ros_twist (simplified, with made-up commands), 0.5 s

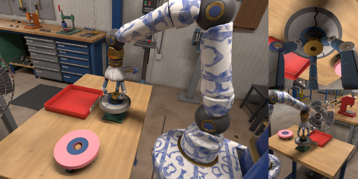R 461 -27 125, -1 0 -100, -22 98 0, 34, tips 0 -25 145, 22 12 145, -22 12 145. Base. Camera 192 469 503, 29 -80 -52, -92 -38 8

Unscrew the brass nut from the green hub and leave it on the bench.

twist: {linear: {x: 0.000, y: 0.000, z: 0.004}, angular: {x: 0.01, y: -0.01, z: 1.65}}
gripper: {position: 0.019}
thumb: {thumb_x: 0.000, thumb_y: 0.000, thumb_z: 0.000}
index: {index_x: 0.000, index_y: 0.000, index_z: 0.000}
middle: {middle_x: 0.000, middle_y: 0.000, middle_z: 0.000}
cmd_vel: {linear: {x: 0.000, y: 0.000}, angular: {z: 0.000}}
